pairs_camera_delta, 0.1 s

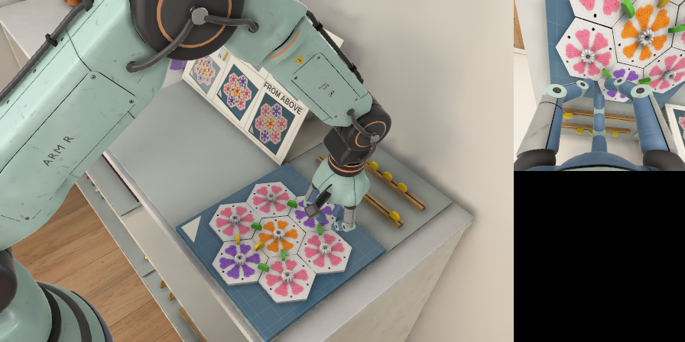R 139 86 877, -3 65 76, -37 -71 60, 19, tips 0 -17 147, 15 9 146, -15 8 146. Base. Camera 776, -1 -68 -73

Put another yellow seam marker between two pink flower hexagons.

position x=+43 y=-10 z=+10 rotation rx=-0.6 ry=-9.2 rz=-11.3 grip=-1 thumb thumb_x=+0 thumb_y=+0 thumb_z=+0 index index_x=+0 index_y=+0 index_z=+0 middle middle_x=+0 middle_y=+0 middle_z=+0 | base forward=+0 left=+0 turn_left=+0.0
